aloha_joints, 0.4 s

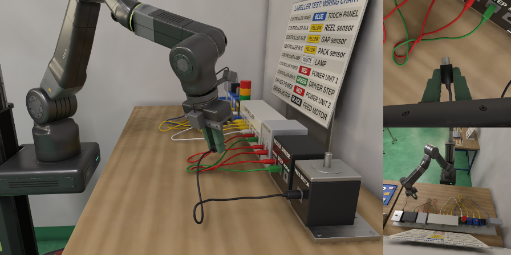R joints 35 43 64 21 69 -81, 557 -340 977, 26 22 -94, 63 -78 0, 17. Torso joints 432. Base. Camera 455 -1025 1242, 6 95 -30, 100 -7 -1
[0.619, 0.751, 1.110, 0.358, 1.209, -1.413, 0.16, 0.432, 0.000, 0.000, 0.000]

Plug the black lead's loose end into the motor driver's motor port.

[0.557, 0.862, 0.992, 0.245, 1.022, -0.778, 0.00, 0.432, 0.000, 0.000, 0.000]
